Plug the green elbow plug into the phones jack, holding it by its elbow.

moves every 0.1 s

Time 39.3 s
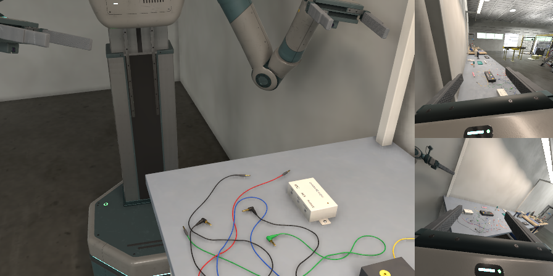C530 R431566449594507467471466410128e298580516 L583569484511507401402482488128e550636589

R500499501 L500499501
R500501501 L500502501
R500507501e501509499 L500507501e500508499
R500516501e501518499 L500516501e500517499
R500525501e501526500 L500525501e499525500
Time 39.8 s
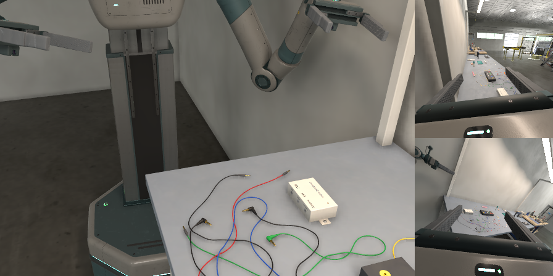C530 R431568449594507467471466410128e298582516 L583572484511507401402482488128e550638589

R500530501e501530501 L500531501e496529502
R500531501e501530501 L500531501e496529502
R500528502e501529500 L500528502e498528501
R500527502e501528500 L500526502e499527500
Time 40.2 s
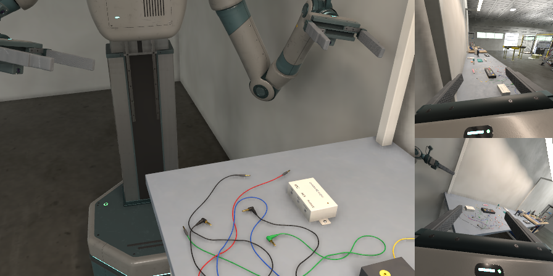C530 R431578449594507467471466410128e298592516 L583582484511507401402482488128e549647590

R500526501e501527499 L500526502e500527499
R500526501e501528499 L500527501e500527499
R500525501e501527499 L500526501e501527499
R500521501e500525498 L500521501e505525496
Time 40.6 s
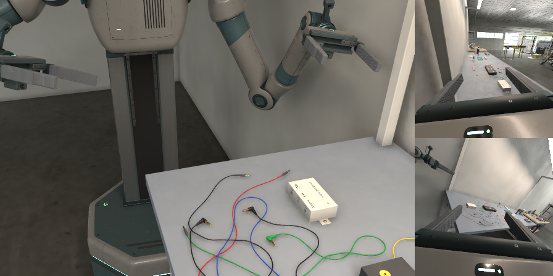C530 R431587449594507467471466410128e298601516 L583591484511507401402482488128e549656590

Re500518497 L501513501e506518496
L501505501
hold
hold
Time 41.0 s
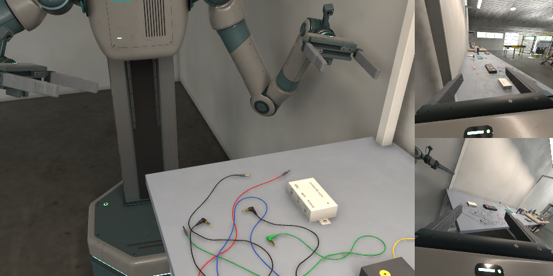C530 R431591449594507467471467410128e298605516 L583594484511507401402482488128e550661589

hold
L490501487500500500460
L480502471500500500460
R500500501 L469503457501502499460
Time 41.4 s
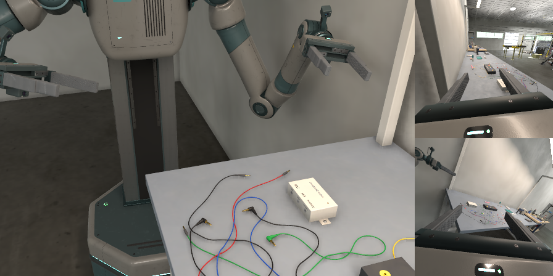C530 R431591449594507467471466410128e298605516 L580595480511507401402482488092e549661585

L464504450502505498460
L463506450505510496467
L463507453507515494500
L464508455509519492500
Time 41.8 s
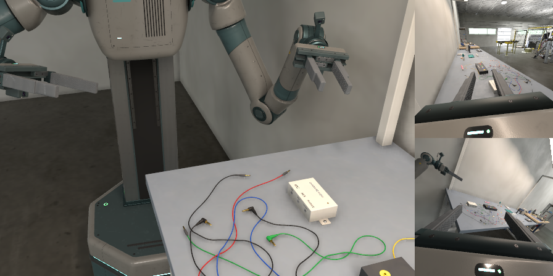C530 R431591449594507467471466410128e298605516 L567597461500513401401487499050e549660572

L464509456510521491500
L465510456510521491500
L465512457511521491500
L466513457511521491500e525471460
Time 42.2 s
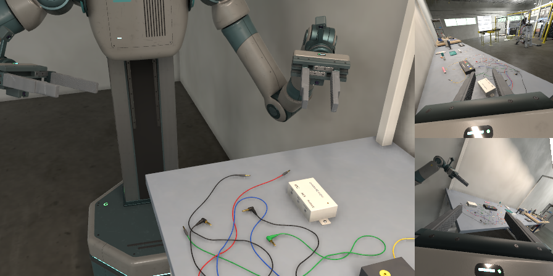C530 R431591449594507467471466410128e298605516 L555600446479525406402496521050e560652562

L467513458511521491500e521470457
L468515458510521491500e516469455
L469516458510521491500e512468453
L470517459510521491500e507467452
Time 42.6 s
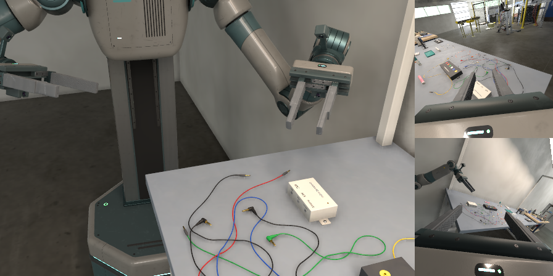C530 R431591449594507467471466410128e298605516 L545606431461539417410502543050e566642548

L471518459510521491500e503466449
L472521460510521491500e499464448
L474523460510521491500e494463447
L476525460510521491500e490462447
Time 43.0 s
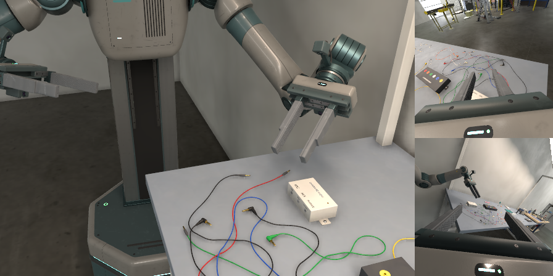C530 R431591449594507467471466410128e298605516 L536612419449551431421504562050e566631531

L478528461510521491500e486459446
L481531463510521491500e482457447
L485534465510520491500e478454447
L489536469510519491500
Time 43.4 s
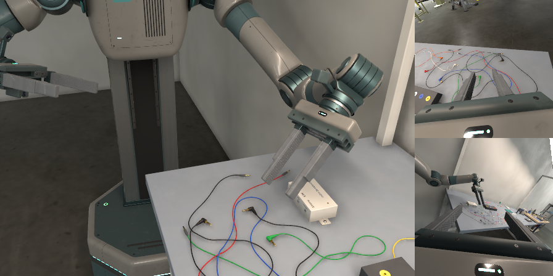C530 R431591449594507467471466410128e297605516 L529624404439565454441502581050e561617514

L493536473509517492500
L497531480506512494500
L499525486503507496500
L501516493
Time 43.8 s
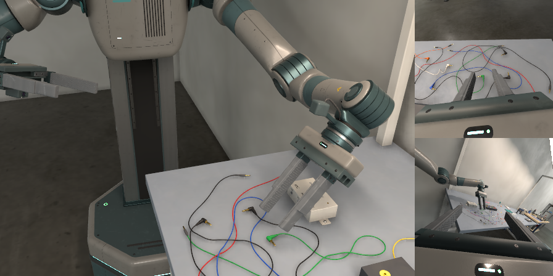C530 R431591449594507467471466410128e297605516 L528634397438571468453499588050e554604501

hold
hold
hold
hold
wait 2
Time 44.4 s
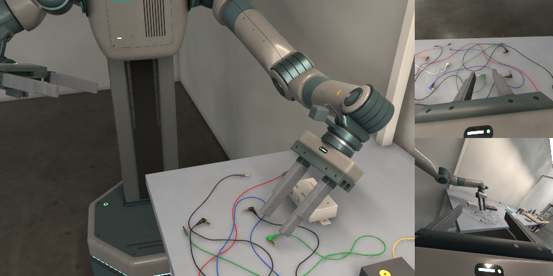C530 R431591449594507467471466410128e297605516 L528636396439572468453500588050e553603500

L500498502
hold
hold
L501498502
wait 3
L498504500500500500468
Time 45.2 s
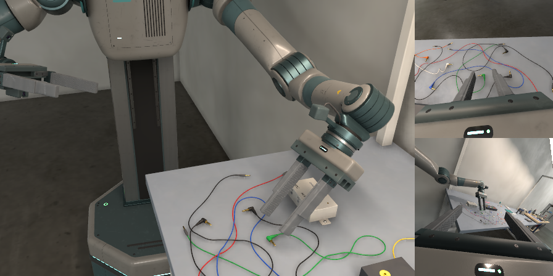C530 R431591449594507467471466410128e297605516 L528635396438572468453500588050e553603500

L497510499
L496513498
L496513498
L497511499
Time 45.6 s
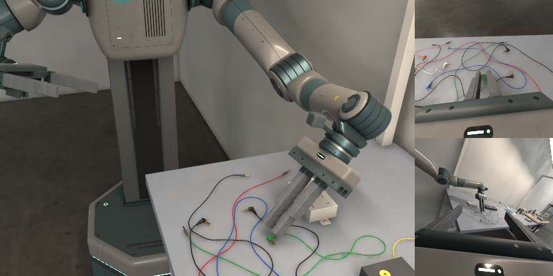C530 R431591449594507467471466410128e297605516 L527639395438572468453500588018e552604500

L499509500
L500505501
hold
hold
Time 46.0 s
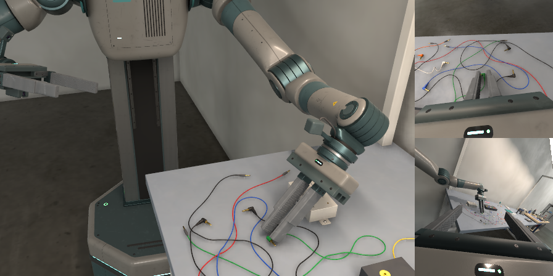C530 R431591449594507467471466410128e297605516 L527642395438572468453500588018e551605500

hold
L501499501500500500482
hold
hold
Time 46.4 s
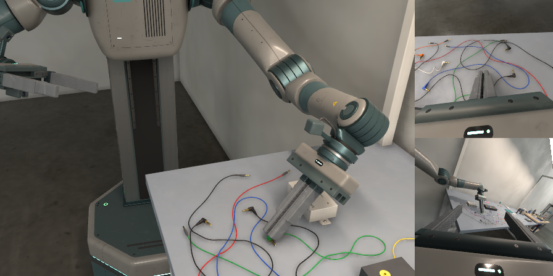C530 R431591449594507467471466410128e297605516 L527642395438572468453500588005e551604500

L500499502
L500498502
L500495502500496500500
L500490502500491500500
L500488503500485500500
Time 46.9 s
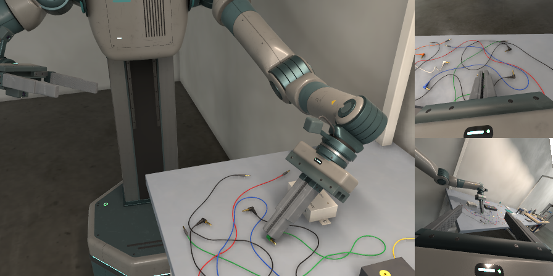C530 R431591449594507467471466410128e297605516 L527641395440572466450500587005e552606501

L501487505500481500500e507529520
L500487507499479501500
L501487508499477501500
L501489510499477501500
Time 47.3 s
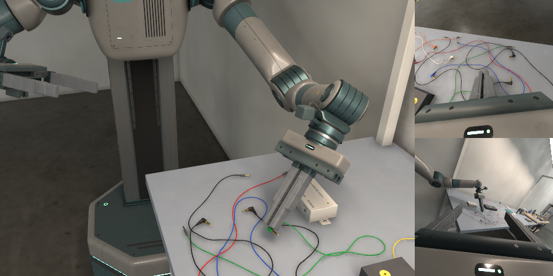C530 R431591449594507467471466410128e297605516 L527637397450572452431500573005e555617509

L502491511500477501500
L503494512500477500500
L504496512500477500500
L505498513500477500500
